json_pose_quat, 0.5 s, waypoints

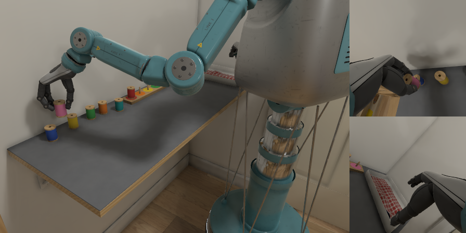R 381 -63 136, 46 -22 -86, 78 -36 51, 96, tips 16 -12 123, 21 106 124, 4 106 125. L 257 721 118, 1 3 -100, -38 -92 -3, 26, tips 16 -24 125, 22 -64 126, 4 -65 125. Base. Camera -520 757 461, 77 -43 -47, -48 -88 3
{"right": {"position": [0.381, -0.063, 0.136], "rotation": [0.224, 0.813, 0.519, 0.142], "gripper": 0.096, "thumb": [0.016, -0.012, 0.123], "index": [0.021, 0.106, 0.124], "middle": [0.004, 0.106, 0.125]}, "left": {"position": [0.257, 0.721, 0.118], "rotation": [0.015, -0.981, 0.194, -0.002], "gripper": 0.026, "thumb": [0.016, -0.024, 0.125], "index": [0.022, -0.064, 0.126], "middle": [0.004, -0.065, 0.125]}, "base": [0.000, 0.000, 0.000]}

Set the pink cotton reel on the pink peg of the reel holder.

{"right": {"index": [0.021, 0.106, 0.125]}, "left": {"position": [0.309, 0.624, 0.126], "rotation": [0.013, -0.945, 0.326, -0.005], "gripper": 0.011, "thumb": [0.017, -0.034, 0.123], "index": [0.021, -0.055, 0.124], "middle": [0.005, -0.064, 0.125]}}
